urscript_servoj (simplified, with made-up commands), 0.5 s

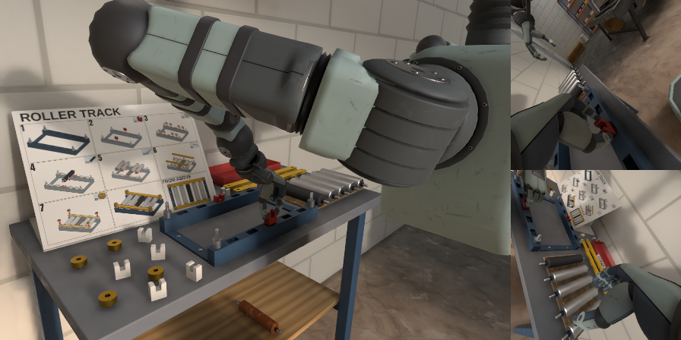R joints 155 91 50 126 75 -7 -75, 400 -340 185, -1 1 -100, 91 42 0, 59, tips 13 4 104, 18 76 105, 3 75 105, -10 76 102. L joints 109 30 56 114 24 -9 -94, 403 12 61, 1 -1 -100, -1 100 -1, 13, tips 13 -21 104, 12 -56 105, 6 -37 54, -8 -35 48. Torso joints 712. Base. Camera -71 536 375, 68 -67 -29, -70 -71 2
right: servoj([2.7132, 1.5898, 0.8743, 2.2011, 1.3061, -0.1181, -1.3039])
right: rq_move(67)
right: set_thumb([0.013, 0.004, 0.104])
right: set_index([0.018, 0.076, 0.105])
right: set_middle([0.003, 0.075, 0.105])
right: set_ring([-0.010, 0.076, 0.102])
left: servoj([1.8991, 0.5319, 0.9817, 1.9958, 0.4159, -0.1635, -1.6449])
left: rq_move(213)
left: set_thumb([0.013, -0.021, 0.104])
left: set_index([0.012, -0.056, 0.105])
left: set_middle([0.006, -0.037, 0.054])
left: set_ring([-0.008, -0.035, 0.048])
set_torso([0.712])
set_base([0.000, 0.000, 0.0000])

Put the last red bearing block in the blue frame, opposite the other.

right: rq_move(66)
right: set_thumb([0.013, 0.003, 0.104])
right: set_middle([0.003, 0.076, 0.105])
left: servoj([1.8809, 0.5272, 0.9737, 1.9876, 0.4030, -0.1521, -1.6572])
left: rq_move(255)
left: set_thumb([0.013, -0.033, 0.102])
left: set_index([0.014, -0.044, 0.102])
left: set_middle([0.006, -0.037, 0.055])
left: set_ring([-0.008, -0.035, 0.049])
set_base([0.000, 0.000, -0.0001])
